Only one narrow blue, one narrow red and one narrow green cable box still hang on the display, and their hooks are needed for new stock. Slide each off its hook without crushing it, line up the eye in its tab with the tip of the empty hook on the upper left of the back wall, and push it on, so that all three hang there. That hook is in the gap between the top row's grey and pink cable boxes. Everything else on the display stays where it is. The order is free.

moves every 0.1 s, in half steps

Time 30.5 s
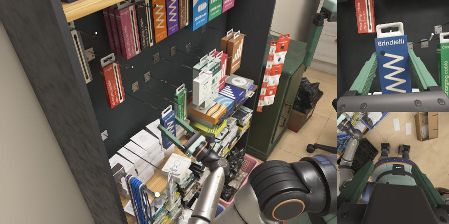C540 R589584389499600500600501509080e649552362 L489656423428465560564501577059e506681321

L525484475e498498487
L522470467
L503446465
L478424465
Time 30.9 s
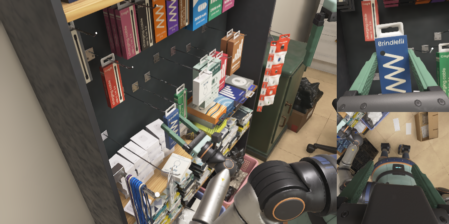C540 R589584389499600500600501509080e648552362 L492649417428465560564501577059e505679317

L464412465500498500500
L462408464
L461410466
L461414470e458452485
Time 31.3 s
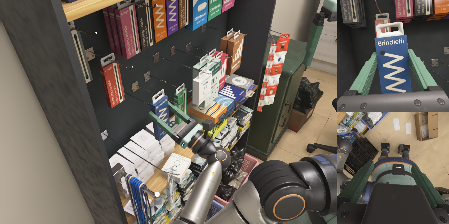C540 R589584389499600500600501509080e648552362 L483627409428465560564501577059e496671313

L463424480
L462436491
L464452499
L469464504
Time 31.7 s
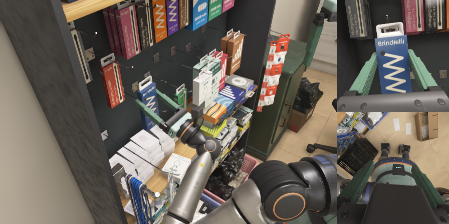C540 R589584389499600500600501509080e649552362 L475614407428465560564501577059e490663312

L482480504
hold
hold
hold
L494478503
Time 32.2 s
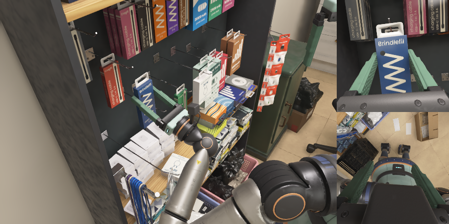C540 R589584389499600500600501509080e649552362 L474613408428465560564500577059e489662313

L487456507
L482460513
L478476516
L481490515
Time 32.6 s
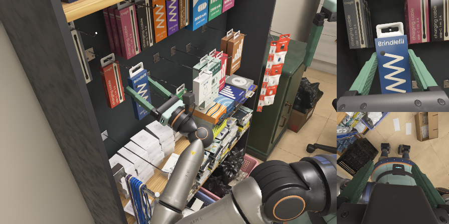C540 R589584389499600500600501509080e649552362 L471606410428465560564500577059e485658317

L485498512
L488506510
L491510509
L491512509
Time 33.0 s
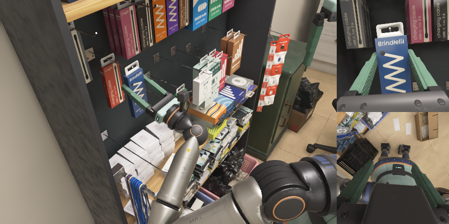C540 R589584389499600500600501509080e649552362 L468606412428465560564500577059e485658317

L490510510
L486508513
L481502515
L474500520
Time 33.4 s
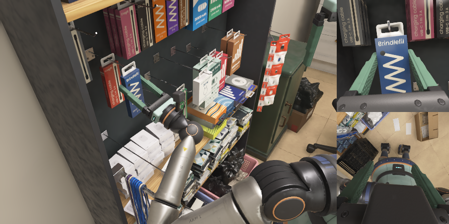C540 R589584389499600500600501509080e649552362 L464607415428465560564500577059e485658318

L468500526
L466500530
L466500530e488482514
L474502523
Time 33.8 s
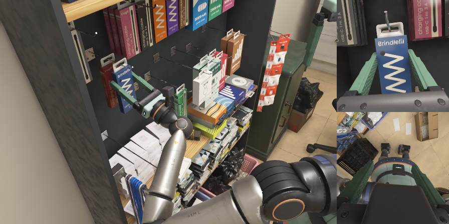C540 R589584389499600500600501509080e649552362 L457607421428465560564500577059e483655321

L481502515
L491502509
hold
hold
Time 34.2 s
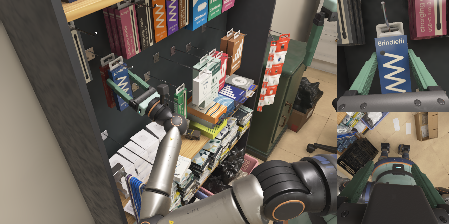C540 R589584389499600500600501509080e649552362 L454608423428465560564500577059e482654323

hold
L500502500500502500515
hold
L498500499500500500500
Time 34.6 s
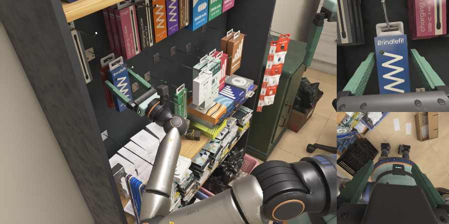C540 R589584389499600500600501509080e648552362 L454608423428465560564500577073e483654322

hold
hold
hold
L516500486
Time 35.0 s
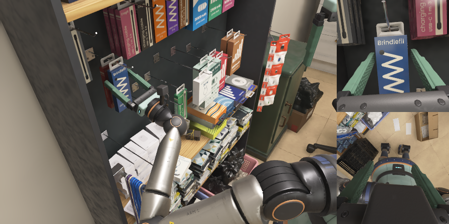C540 R589584389499600500600501509080e648552362 L454608423428465560564500577074e483654322

L535500473
L552504462
L563512459
L573528469
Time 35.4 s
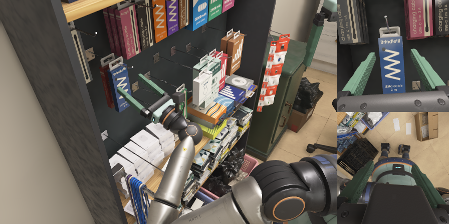C540 R589584389499600500600501509080e648552362 L467610415428465560564500577074e485658318

L579544483
L581554493
L582558496
L579562501
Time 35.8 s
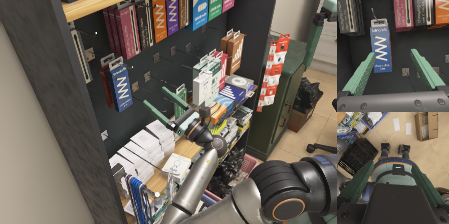C540 R589584389499600500600500509080e648552362 L482620413428465560564500577074e490666320

L576566511
L569568523
L564570534
L557570542
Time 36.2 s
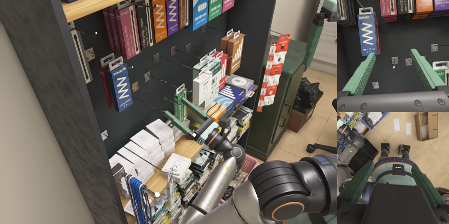C540 R589584389499600500600500509080e648552362 L499637418428465560564501577074e501677326

L552572550
L551572554
L548572555
L546570554e546520542
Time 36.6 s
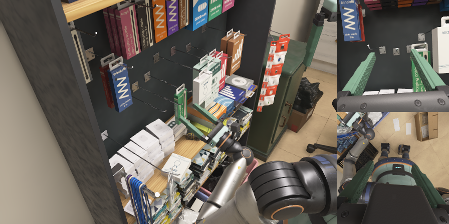C540 R589584389499600501600500509080e648552362 L509653430428465560564501577074e514685334

L546572554e546516545
L546572554e549514544
L543570555
L525558556
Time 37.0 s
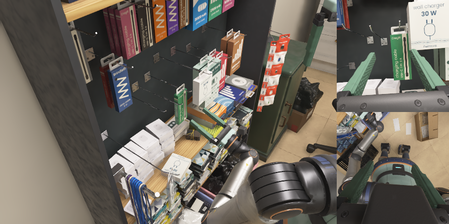C540 R589584389499600501600501509080e648552362 L519668441428465560563500577074e524688344

L502544556
L485528546
L477512531
L484504517
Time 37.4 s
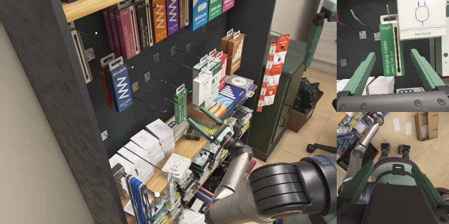C540 R589584389499600500600500509080e648552362 L516673450428465560564501577074e528687351

L493500505
hold
hold
L486502509500500500497
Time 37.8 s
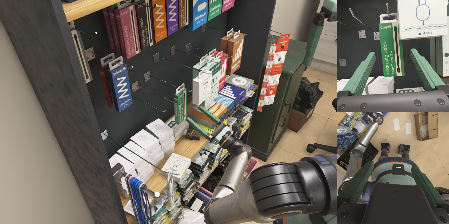C540 R589584389499600500600501509080e648552362 L515673450428465560564501577074e527687351

L471502521
L463502528
L460502529501500498500
L463502528
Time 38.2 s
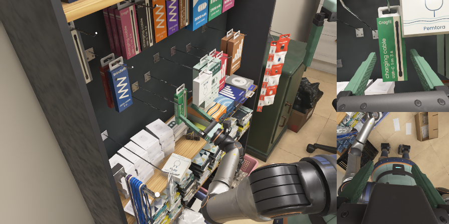C540 R589584389499600500600501509080e648552362 L507673456427465559563500577071e525685354

L467500528
L471500525
L475500521
L487502511
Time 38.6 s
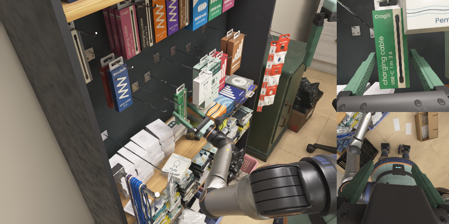C540 R589584389499600500600501509080e648552362 L501674461427465559563499577071e524683358

L495500504
L500500500
L500500500500502500497
hold
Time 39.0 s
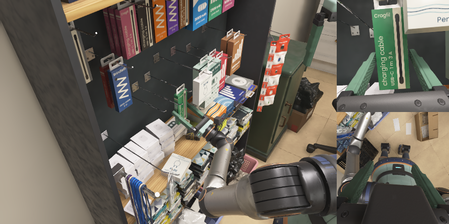C540 R589584389499600500600501509080e648552362 L501674461428465560564499577068e524683359

L501500498500500500497
hold
L500500500500500500497
hold
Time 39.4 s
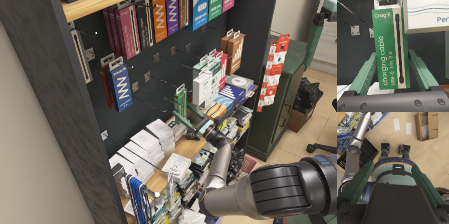C540 R589584389499600500600501509080e648552362 L501674461428465560564499577062e524683358

L500500500500500500497
hold
L500500500500500500497
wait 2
L500498500500500500497
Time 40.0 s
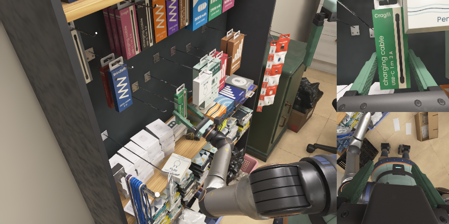C540 R589584389499600500600501509080e648552362 L501674461428465560564499577059e524683358

hold
L500500500
hold
L501500498
L501498489
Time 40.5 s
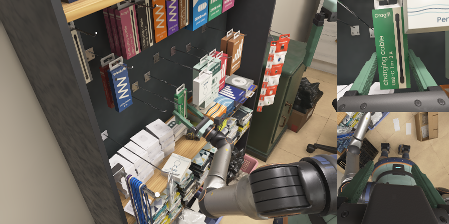C540 R589584389499600500600501509080e648552362 L501674461428465560564499577059e524683358

L502496479
L504498475
L508498477
L515498481
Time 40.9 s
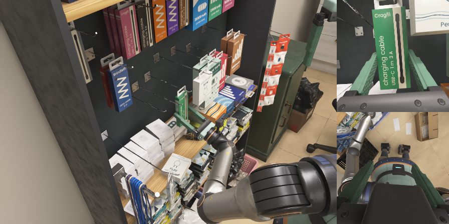C540 R589584389499600500600501509080e648552362 L502673456428465560564500577059e522684354

L518500483
L520500483
L519500485
L515496488
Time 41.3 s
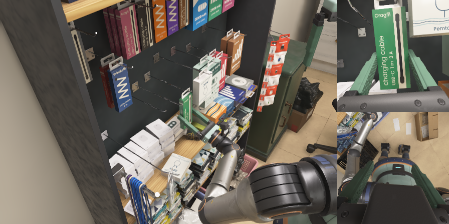C540 R589584389499600500600501509080e648552362 L506673453428465560564500577059e523685351

L513492489
L512490490
L512490490
L514492487
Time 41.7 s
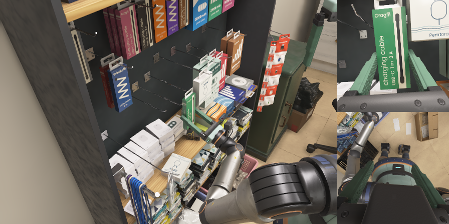C540 R589584389499600500600501509080e648552362 L508671451428465560564500577059e523686350

L516496479
L518496462
L516492449
L503474447
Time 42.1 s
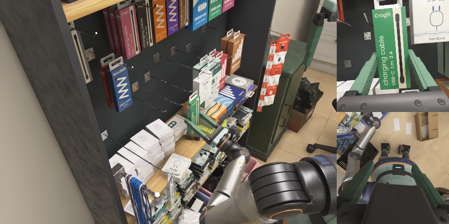C540 R589584389499600500600501509080e648552362 L512670443428465560564500577059e523688344

L486454450500498500500
L472434454e458486469
L465422459
L461416459
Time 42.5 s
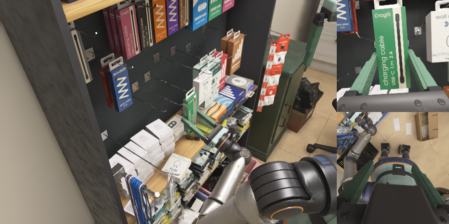C540 R589584389499600500600501509080e649552362 L508657433428466560564500577059e515685337

L461418459
L462418460
L462418460
L461418459
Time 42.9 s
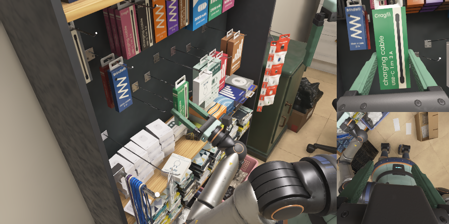C540 R589584389499600500600501509080e649552362 L501641426428466560564500577059e506680332

L460420461e455466487
L461430470e457464491
L461440479
L457448486
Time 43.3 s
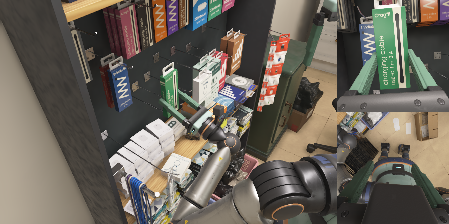C540 R589584389499600500600501509080e649552362 L491623418428465560564500577059e496673329

L455454492
L461464497
L468474501
L481486501
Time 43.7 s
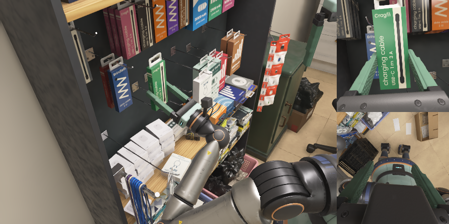C540 R589584389499600500600501509080e649552362 L483615417428465560564500577059e491667328

hold
hold
L500500500
L496500498
L484504487
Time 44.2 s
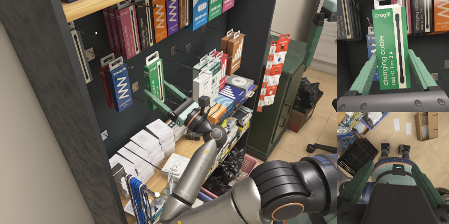C540 R589584389499600500600501509080e649552362 L481614417428465560564499577059e491667327

L468510474
L460512465
L457512466500498500500
L462508482
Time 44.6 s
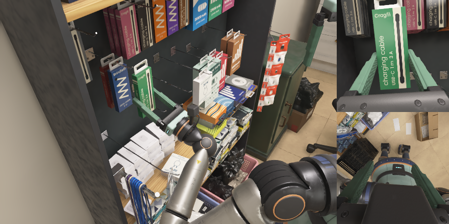C540 R589584389499600500600501509080e649552362 L473617410428465560564500577059e490664314

L468506501
L476502510
L485502510
L489504508
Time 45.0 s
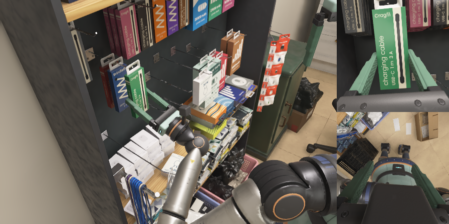C540 R589584389499600500600501509080e649552362 L468617412427465559564499577059e490663313

L491508509
L490512510
L488512510
L485506512
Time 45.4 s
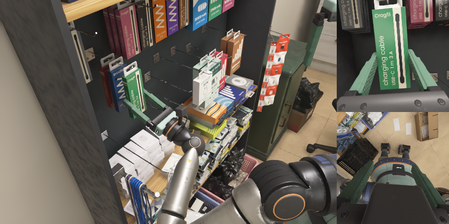C540 R589584389499600500600501509080e649552362 L466620414427465559563499577059e490663314

L481502515
L479502518
L480502517
L490500510
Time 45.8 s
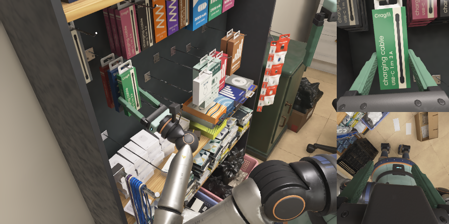C540 R589584389499600500600501509080e649552362 L461620418427465559563499577059e489663316

hold
L500500500
hold
L498500499500500500515
hold
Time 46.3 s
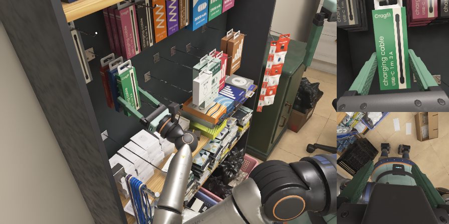C540 R589584389499600500600501509080e649552362 L461620418427465559563499577065e489663316

hold
hold
L504502497
L518504487
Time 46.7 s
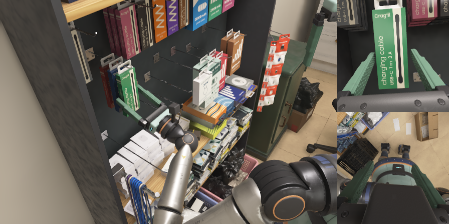C540 R589584389499600500600501509080e649552362 L462620417427465559563499577074e489663316

L535508476
L554516470
L568526470
L577532478
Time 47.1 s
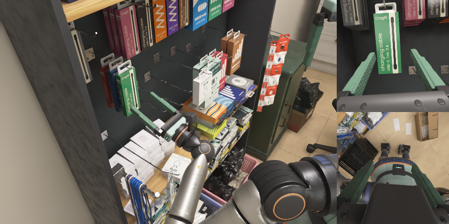C540 R589584389499600500600501509080e649552362 L474624411427465559564500577074e493667312

L577532487
L565526493
L544518498
L522510501
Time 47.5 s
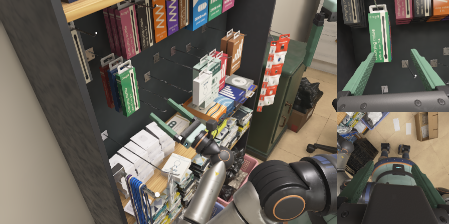C540 R589584389499600500600500509080e649552362 L487630409427465559563500577074e499673314

hold
L500500500
hold
hold
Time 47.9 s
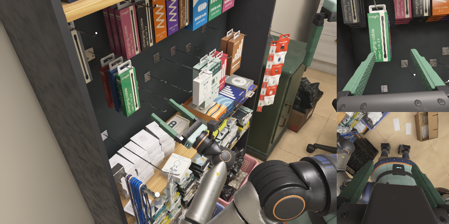C540 R589584389499600500600501509080e649552362 L487630409427465559563500577074e499674314

hold
hold
hold
hold
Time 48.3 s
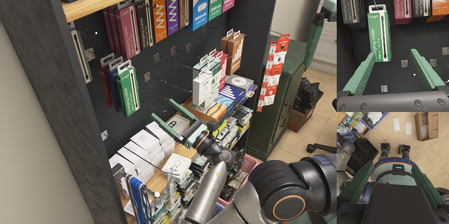C540 R589584389499600500600501509080e649552362 L487630409427465559564500577074e499674314

done
